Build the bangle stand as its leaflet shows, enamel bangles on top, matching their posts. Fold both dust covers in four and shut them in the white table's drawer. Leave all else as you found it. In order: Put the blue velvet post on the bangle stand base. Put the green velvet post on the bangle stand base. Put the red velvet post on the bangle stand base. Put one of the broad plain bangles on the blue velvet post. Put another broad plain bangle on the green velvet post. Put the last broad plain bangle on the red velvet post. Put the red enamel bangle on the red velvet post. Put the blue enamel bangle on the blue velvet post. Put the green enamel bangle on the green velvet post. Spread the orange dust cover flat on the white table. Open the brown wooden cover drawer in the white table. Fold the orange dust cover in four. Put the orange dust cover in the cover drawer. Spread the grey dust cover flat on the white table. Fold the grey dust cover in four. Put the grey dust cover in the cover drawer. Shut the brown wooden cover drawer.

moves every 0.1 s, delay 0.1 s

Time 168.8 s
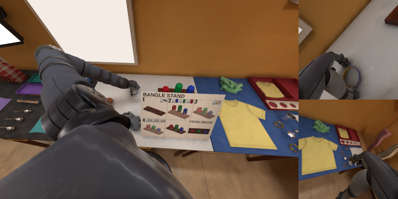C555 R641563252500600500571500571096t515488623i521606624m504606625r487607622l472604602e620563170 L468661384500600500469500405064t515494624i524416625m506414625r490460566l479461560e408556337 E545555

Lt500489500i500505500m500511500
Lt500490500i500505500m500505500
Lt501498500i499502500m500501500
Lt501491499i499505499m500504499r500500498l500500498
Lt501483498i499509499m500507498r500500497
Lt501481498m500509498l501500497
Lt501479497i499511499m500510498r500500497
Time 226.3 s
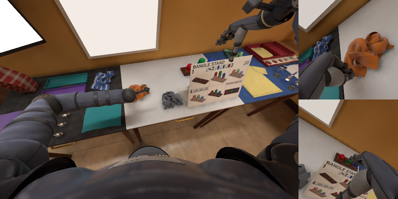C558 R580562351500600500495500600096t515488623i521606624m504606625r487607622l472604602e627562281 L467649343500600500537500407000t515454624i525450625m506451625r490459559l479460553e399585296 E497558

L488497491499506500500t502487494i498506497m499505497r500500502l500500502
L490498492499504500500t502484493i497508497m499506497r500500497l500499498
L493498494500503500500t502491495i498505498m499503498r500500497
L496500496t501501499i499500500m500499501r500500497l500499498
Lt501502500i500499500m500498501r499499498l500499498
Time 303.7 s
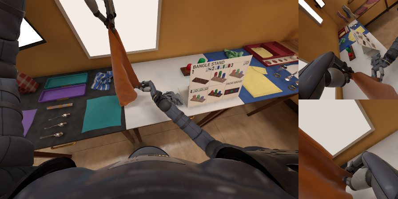C558 R482625355406521528525485596000t515537625i521551626m504551625r487548621l472553610e576628261 L464542354513599504405514471000t515449621i523445627m505461621r488453622l472451609e394547302 E497558

Rt500507500
Rt500508499
Rt501513496i499492497m500497498l500499500
Rt503529487i498483493m501491495
Rt506542476i497475488m502487493
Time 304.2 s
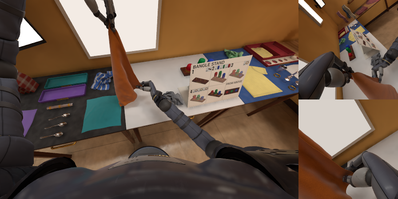C558 R482625355406521528525485596000t514540625i521551626m503549626r487547621l473549609e576628261 L464542354513599504405514471000t515449621i523445627m505461621r488453622l472451609e394547302 E497558

Rt507544473i497473486m502487492
hold
Ri497476487
hold
Rt508541475
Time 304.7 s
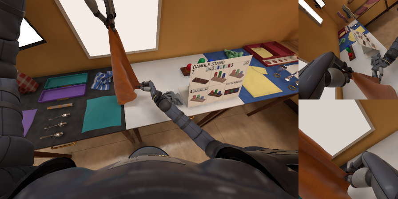C558 R482625355406521528525485596000t513543624i521548625m503549626r487547621l473549609e576628261 L464542354513599504405514471000t515449621i523445627m505461621r488453622l472451609e394547302 E497558

hold
hold
hold
hold
hold
hold
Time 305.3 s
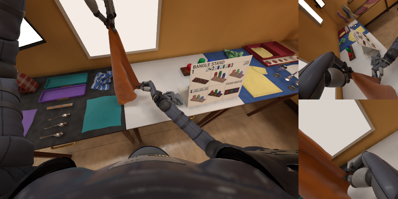C558 R482625355406521528525485596000t513543624i521548625m503549626r487547621l473549609e576628261 L464542354513599504405514471000t515449621i523445627m505461621r488453622l472451609e394547302 E497558

hold
hold
hold
hold
hold
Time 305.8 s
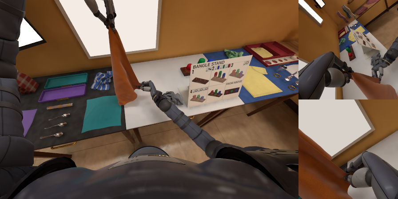C558 R482625355406521528525485596000t513543624i521548625m503549626r487547621l473549609e576628261 L464542354513599504405514471000t515449621i523445627m505461621r488453622l472451609e394547302 E497558

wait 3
R504496498499500497500e511495506 L497498501
R509491495497501494500e521491510 L493496502500501501500
R513486492495502492500e527487513 L490495504
R515483490494502490500m502486493 L489495505499500501500
R516483488494502489500 L490495505
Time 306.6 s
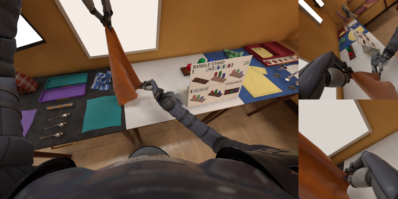C558 R488620352410534529526488596000t513543624i522548625m503549626r487547621l473549609e586623266 L460541356512599503405513471000t515449621i523445627m505461621r488453622l472451609e394545302 E497558

R515483487494502488500 L491495506500500501500
R514483488494501488500 L493496507
R514483487493501489500m501485492 L494498507500500501500
R513483487493502489500 L495499507499501502500
R511483486494502488500 L496499507
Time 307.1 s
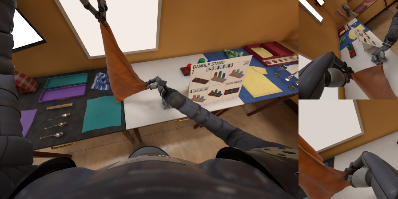C558 R496611344421556526528494596000t513544624i522549625m504550626r487547621l473549609e595615274 L456539359510599502405510471000t515449621i523445627m505461621r488453622l472451609e395543303 E497558

R509483486494501488500e501487521 L497499507500500501500
R508483485494501488500e498488523 L497500507
R507483485494502489500e492490524 L498500508500500501500
R505483485493502489500e486491525 L499500508
R503483484493502488500 L500501508500500501500
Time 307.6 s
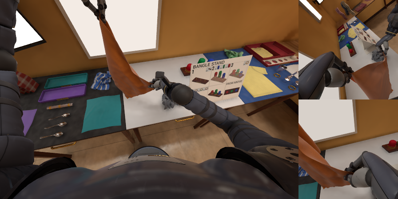C558 R502603336436574521530499595000t513544624i522549625m504550626r487547621l473549609e593609286 L455539364509600502405509471000t515448621i523445627m505461621r488453622l472451609e398541304 E497558

R502483482493501488500 L501502509500500502500
R502484480493501489500 L504504510500500502500
R502484480494501489500e478483530 L508506512500500502500
R501485481494500490500e496455541 L511508512500500502500
R502487483494500491500e512427547 L512508511500500502500
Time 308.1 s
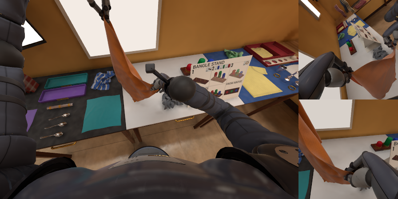C558 R504595324454588513532503595000t513544624i522549625m504550627r487547621l473549609e584597303 L458542370505600501404506471000t515448621i523445627m505461621r488453622l472451609e404540307 E497558

R503488483494501491500e512419542 L513510511
R503486481494501491500e500420532 L515513512500500502500
R502485480493501490500e491426523 L518515512
R502486482492501489500e486436515 L519516511500500502500
R501488484492501489500e484448511 L518517509499500502500
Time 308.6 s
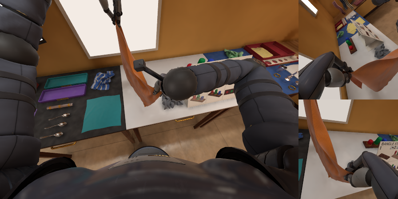C558 R507588314471596504536507593000t513545624i522549625m504551627r487547621l473549609e584557319 L467549376502600501404502471000t515448621i523445627m505461621r488453622l472451609e412541311 E497558

R500491486493501489500e483457507 L518517507500500502500
R500493487493501490500e483467504 L518518506
R500494488494500492500e487477502 L517519505500500501500
R500495489495499494500e489482500 L517521504
R500496489495500494500e489484501 L516522504
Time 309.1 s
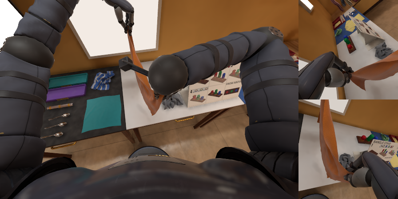C558 R508584306488599493538511592000t513545624i522549625m504551627r487547621l473549609e576540321 L476560380499600500404499471000t515448621i523445627m505461621r488453622l472451609e418545314 E497558

R499496490495500494500e489485501 L516523503
R498496492496500495500e490487500 L515523503
R498497493496500495500e491487499 L513524502
R498498494496500495500e491487499 L513523502
R497498496496500495500e491488499 L513523502
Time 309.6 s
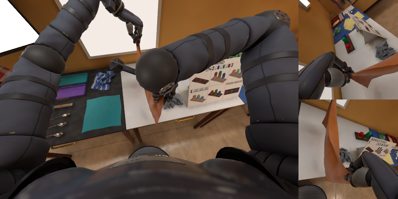C558 R507583302498599485540515591000t513545624i522550625m504551627r487547621l473549609e570532321 L485573381499600500404499471000t515448621i523445627m505461621r488453622l472451609e421552315 E497558

R497499498496500495500e491488498 L512522502
R498499498497500496500e494489498 L509519502
R498499499498500498500e497490498 L506513501
R499500499499500499500e498492498 L504508500
R500500499499500499500e499496499
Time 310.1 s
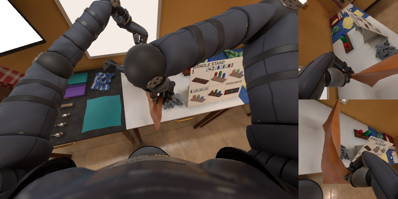C558 R506583301504598480541517590000t513545624i522550625m504551627r487547621l473549609e567526320 L489582382500600500404500471000t515448621i523445627m505461621r488453622l472451609e423556315 E497558

R500500500
L500500500
hold
hold
hold
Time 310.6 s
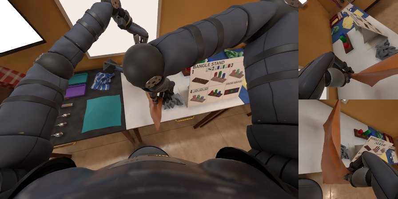C558 R506583301504598480541517590000t513545624i522550625m504551627r487547621l473549609e567526320 L489583382500600500404500471000t515448621i523445627m505461621r488453622l472451609e423556315 E497558

hold
hold
hold
hold
R500500501501499500500e501495498 L499500502501501500500
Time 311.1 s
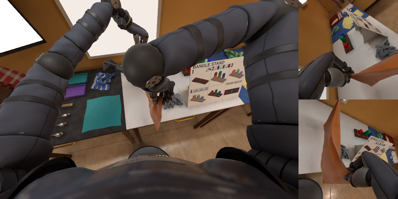C558 R506583301504598480541517590000t513545624i522550625m504551627r487547621l473549609e567526320 L489583382500600500404500471000t515448621i523445627m505461621r488453622l472451609e423556315 E497558

R499501502e501491497 L499501505502501500500
R499501502501499500500e501491497 L499501508503500500500
R499501503501498501500e501491496 L498501510504500501500
R499501504501498501500e502491496 L497502509504500501500
R500502503501499500500e501492497 L498502508504500501500
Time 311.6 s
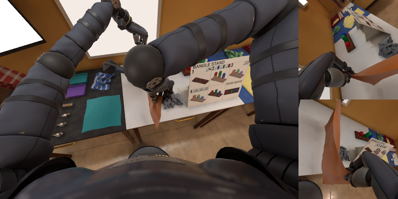C558 R506583302504598482538515591000t513545624i522550625m504551627r487547621l473549609e568521318 L488583386499600506404501472000t515448621i523445627m505461621r488453622l472451609e424556316 E497558

R500501502501499500500e501490496 L499501506
R500500501501499500500e501491496 L499500504502500500500
R500500500e500496498
Re500499500
hold
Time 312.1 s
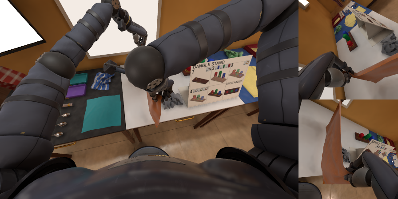C558 R506583303504599483537514592000t513545624i522550625m504551627r487547621l473549609e568518316 L488583389499600509404501472000t515448621i523445627m505461621r488453622l472451609e425556316 E497558

hold
hold
hold
R500501500 L500501500
R500507500e500506500 L500506500e501506500
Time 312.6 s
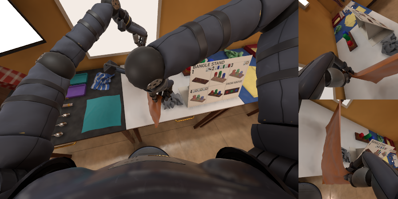C558 R506584303504599483537514592000t513545624i522550625m504551627r487547621l473549609e568518316 L488584389499600509404501471000t515448621i523445627m505461621r488453622l472451609e425556316 E497558

R500514499e500514500 L500514500e501514500
R500519500e500519500 L500519501e501519500
R500518500e501519499 L500518501e501518500
R500512500e501513499 L500512500e501513499
hold
